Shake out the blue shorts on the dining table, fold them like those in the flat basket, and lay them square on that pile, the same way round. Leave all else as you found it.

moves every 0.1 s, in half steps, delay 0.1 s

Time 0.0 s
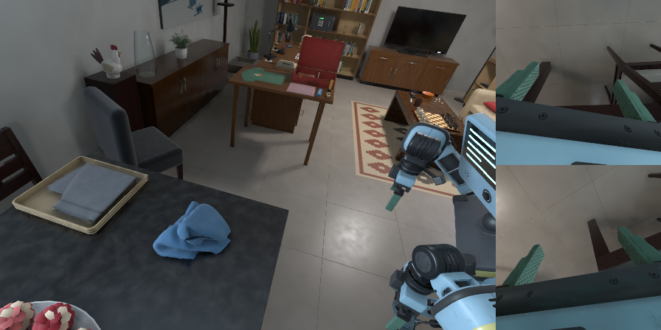C537 R635649412500600500447500415110e685616465 L609672330500600500447500415110e624624255

hold
R500496500 L500496500
R501490499e493504501 L500490500e501490499
R501480499e487504501 L501480499e504478499
R500470500e490494498 L500470500e504466499
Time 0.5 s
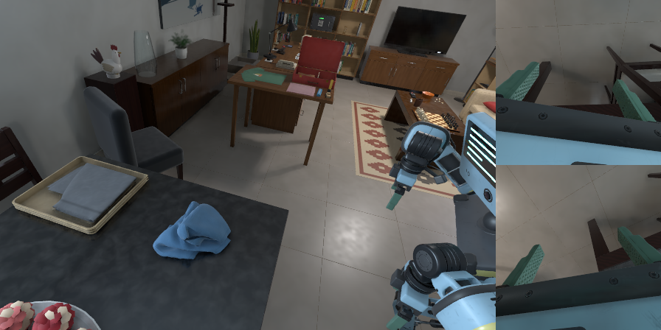C537 R635647412500600500447500415110e685616465 L609670330500600500447500415110e624624255

R501462499e493484496 L500462500e506458500
R501454499e495476494 L500454500e506454500
R500448500e496472493 L500448500501500501500e508452500
R499454501e497470494 L500454500e508452500
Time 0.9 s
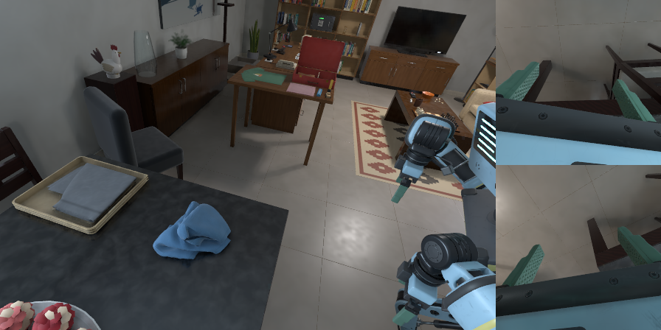C537 R635637412500600500447500415110e683613464 L609661330500600500447500415110e626615255

R500458500e499470496 L500458500e506454500
R500460500501500501500e500468494 L500458500e504454502
R500458500e500466494 L500458500e504454502
R501458499e500466494 L500458500e504454502
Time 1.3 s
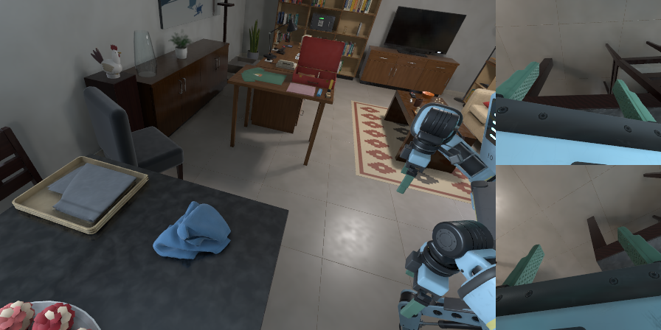C537 R635628412499600501447500415110e683606463 L609651330499600500447500415110e627604255

R500456500e500464494 L500458500e504452502
R500456500e503462494 L500456500e506452500
R500454500e503460494 L500454500e507452502
R500458500e503464494 L500458500e506454500
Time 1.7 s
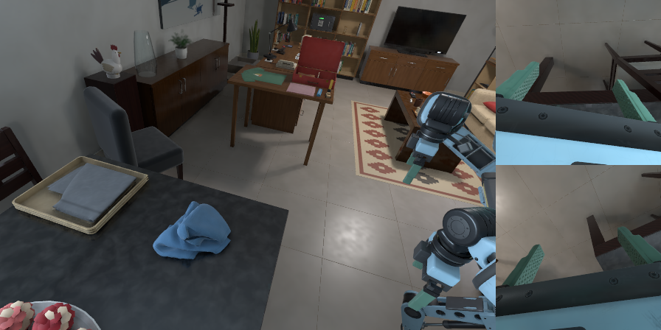C537 R635617412499600501447500415110e683597461 L609641330500600500447500415110e628594255

R500460500e503464494 L500460500e506454500
R500460500e503464494 L500460500e506454500
R500460500e503464494 L500458500e506454500
R501458499e504462493 L500458500e508452500
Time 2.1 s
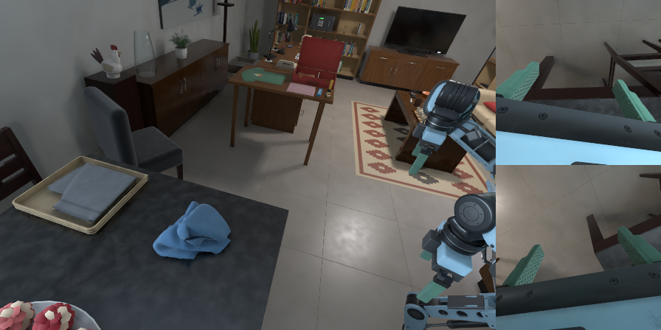C537 R635608412499600501447500415110e684589460 L609632330500600500447500415110e630583256

R501462499e506462495 L501462501e508454500
R500464500e506464495 L503464500e507456499
R500462500e507464493 L500462500501500501500e507452499
R501458499e509460492 L499460499e508446500
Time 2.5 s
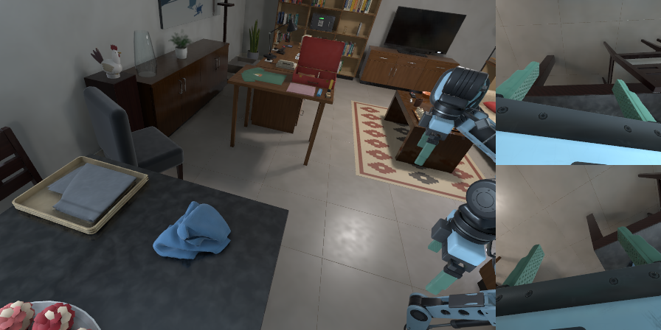C537 R636599412499600501447500415110e685581459 L610623330499600500447500415110e631573256

R500456500e510456490 L500456500e511440503
R499460501e512458489 L500458500e511440506
R499468501e512464489 L500468500499500499500e508444506
R499478501e513468491 L499478501e507446507
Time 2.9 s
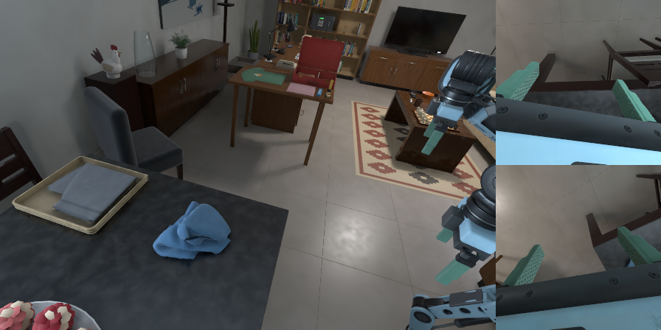C537 R636590412499600501447500415110e687572456 L609614330499600501447500415110e634560256

R497490503499500499500e510482493 L499488501e504462507
R497502503e500500497 L499498501499500499500
R497506503
hold
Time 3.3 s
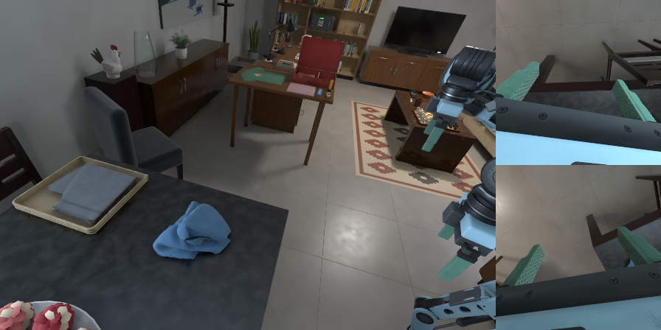C537 R635590412500600500447500415110e689568455 L609613330501600499447500415110e634552258

L500492500
hold
hold
R492494500503492509500e508488503
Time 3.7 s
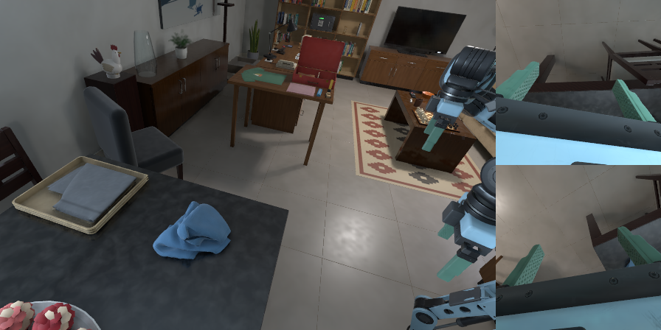C537 R635589412500600500447500415110e688568455 L609612330500600500447500415110e634553258

R483490499505482520500e520474509
R482488501505476526500e525472515
R482488501505474526500e526474516
R479488501506474527500e526476516
